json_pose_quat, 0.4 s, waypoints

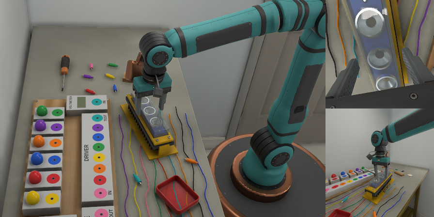R 591 88 91, 0 0 -100, 96 27 0, 70. Camera 772 1084 971, -17 -74 -65, -99 13 10
{"arm": {"position": [0.591, 0.088, 0.091], "rotation": [0.000, 0.604, 0.797, -0.001], "gripper": 0.070}}

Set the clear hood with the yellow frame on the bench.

{"arm": {"position": [0.591, 0.088, 0.076]}}
